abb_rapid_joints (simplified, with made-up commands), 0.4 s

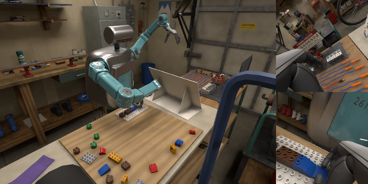R joints 81 24 -90 105 113 -98 -73, 292 -113 28, -10 -32 -94, -95 31 0, 11, tips 17 28 107, 17 64 108, 7 43 74. L joints 40 108 13 99 109 -94 12, 347 478 408, 0 0 -100, -100 0 0, 96, tips 15 12 123, 21 -106 124, 4 -106 125. Torso joints 293. Base. Camera 760 -1003 657, -40 80 -45, 89 46 1
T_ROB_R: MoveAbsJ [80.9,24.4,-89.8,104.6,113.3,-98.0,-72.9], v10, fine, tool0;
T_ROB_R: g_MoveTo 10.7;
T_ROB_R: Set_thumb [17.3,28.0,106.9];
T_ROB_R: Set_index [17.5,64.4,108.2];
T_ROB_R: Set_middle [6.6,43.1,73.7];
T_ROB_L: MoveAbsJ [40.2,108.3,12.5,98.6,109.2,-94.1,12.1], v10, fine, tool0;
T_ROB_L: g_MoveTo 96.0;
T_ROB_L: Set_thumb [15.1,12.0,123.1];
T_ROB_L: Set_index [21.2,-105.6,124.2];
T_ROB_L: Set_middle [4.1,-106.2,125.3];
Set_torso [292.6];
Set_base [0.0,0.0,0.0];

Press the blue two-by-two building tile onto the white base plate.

T_ROB_R: MoveAbsJ [80.8,23.2,-89.7,103.2,113.2,-98.2,-73.1], v20, fine, tool0;
T_ROB_R: g_MoveTo 2.8;
T_ROB_R: Set_thumb [17.5,31.5,105.9];
T_ROB_R: Set_index [18.7,57.5,107.2];
T_ROB_R: Set_middle [6.6,43.4,73.7];
Set_base [-0.1,0.0,0.0];
